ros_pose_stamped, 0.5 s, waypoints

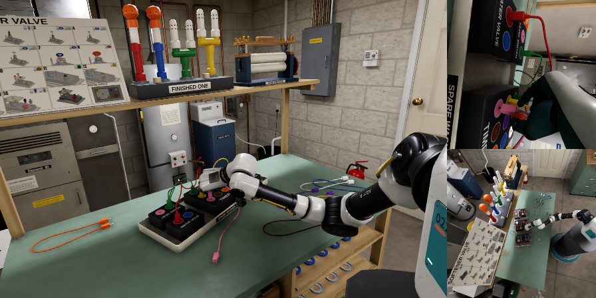R 545 -509 96, 26 -70 -66, 94 33 2, 9, tips 14 30 124, 15 65 126, 6 43 70, -10 41 64, -22 40 58. Base. Camera 284 299 547, 23 -92 -32, -97 -22 -6
pose: {position: {x: 0.5450, y: -0.5089, z: 0.0962}, orientation: {x: 0.530, y: 0.742, z: -0.228, w: 0.341}}
gripper: {position: 0.0092}
thumb: {thumb_x: 0.0145, thumb_y: 0.0299, thumb_z: 0.1245}
index: {index_x: 0.0151, index_y: 0.0647, index_z: 0.1258}
middle: {middle_x: 0.0063, middle_y: 0.0434, middle_z: 0.0701}
ring: {ring_x: -0.0099, ring_y: 0.0406, ring_z: 0.0643}
little: {little_x: -0.0220, little_y: 0.0398, little_z: 0.0580}
base: {forward: 0.0000, left: 0.0000, turn_left: 0.000}

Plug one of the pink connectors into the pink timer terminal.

pose: {position: {x: 0.5449, y: -0.5096, z: 0.0970}, orientation: {x: 0.530, y: 0.742, z: -0.229, w: 0.341}}
gripper: {position: 0.0013}
thumb: {thumb_x: 0.0147, thumb_y: 0.0348, thumb_z: 0.1243}
index: {index_x: 0.0151, index_y: 0.0586, index_z: 0.1257}
middle: {middle_x: 0.0064, middle_y: 0.0432, middle_z: 0.0742}
ring: {ring_x: -0.0099, ring_y: 0.0408, ring_z: 0.0645}
little: {little_x: -0.0213, little_y: 0.0387, little_z: 0.0600}
base: {forward: -0.0001, left: -0.0001, turn_left: 0.000}
